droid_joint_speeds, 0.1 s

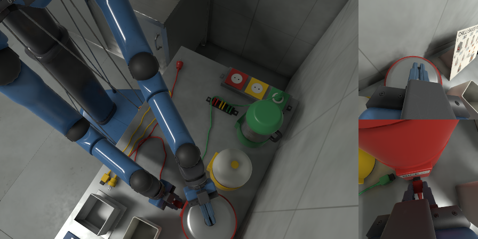R joints 7 12 88 5 -67 -10, 630 -268 46, 56 0 -83, 4 -100 2, 25. L joints -33 56 34 11 -28 -12, 762 -259 238, 69 -56 -47, -63 -78 0, 6. Torso joints 711. Base. Camera 701 -285 1174, -20 27 -94, 86 51 -4

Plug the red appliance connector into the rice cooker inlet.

[0.00, 0.00, 0.00, 0.00, 0.00, 0.00, 0.89, 0.00, 0.00, 0.01, 0.00, 0.00, 0.00, 0.92, 0.000, 0.000, 0.000, 0.00]
